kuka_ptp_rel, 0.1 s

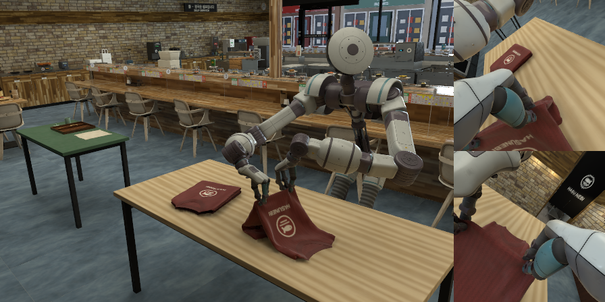R joints 87 22 -53 68 93 -74 -57, 833 9 184, -1 15 -99, 1 99 15, 0, tips 22 43 154, 31 63 155, 5 62 154. L joints 84 34 -62 104 81 -79 -29, 648 10 183, -1 15 -99, 1 99 14, 1, tips 22 -43 154, 30 -65 156, 9 -65 155. Torso joints 450. Base. Camera 2004 1026 909, -66 -69 -30, -72 70 -4

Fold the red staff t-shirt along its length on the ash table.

R: PTP_REL {A1 -0.16, A2 0.55, A3 0.51, A4 0.21, A5 0.53, A6 -0.40, A7 -0.25}
L: PTP_REL {A1 0.40, A2 -0.84, A3 -0.24, A4 -0.25, A5 -0.18, A6 -0.50, A7 0.72}
L: GRIP(0.0)
